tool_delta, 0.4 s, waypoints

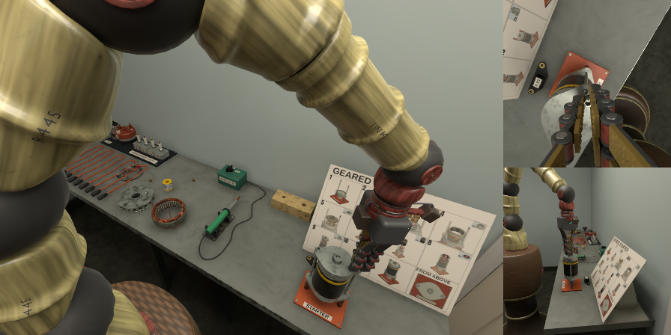R 254 488 311, 0 100 0, -1 0 -100, 6. Base. Camera 710, 1 60 80, 100 -2 0

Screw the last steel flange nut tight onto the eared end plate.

R502499502500500500494 B500500500
